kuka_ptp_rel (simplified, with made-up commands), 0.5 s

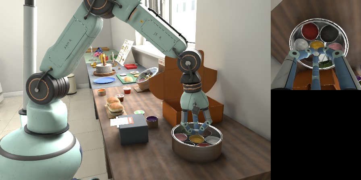R joints 43 25 98 12 42 -159, 377 -365 77, 10 -8 -99, -31 94 -11, 12, tips 0 -13 146, 12 7 145, -13 7 146. Torso joints 167. Base. Camera -127 -826 444, 47 83 -30, 86 -51 -5

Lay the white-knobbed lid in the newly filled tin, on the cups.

PTP_REL {A1 -0.29, A2 1.80, A3 0.65, A4 0.49, A5 -2.43, A6 -0.43}
GRIP(0.2)
